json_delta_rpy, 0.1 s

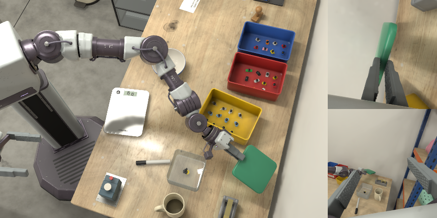R 482 66 1457, 51 86 -8, 82 -45 36, 104. L 654 665 1005, 78 45 -44, -38 -22 -90, 12. Camera 947 311 2401, -40 12 -91, 44 89 -8

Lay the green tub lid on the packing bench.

{"left": {"position": {"x": 0.9, "y": 2.0, "z": -19.1}, "rotation": {"roll": -0.5, "pitch": 1.2, "yaw": -0.4}, "grip": 0.00}}
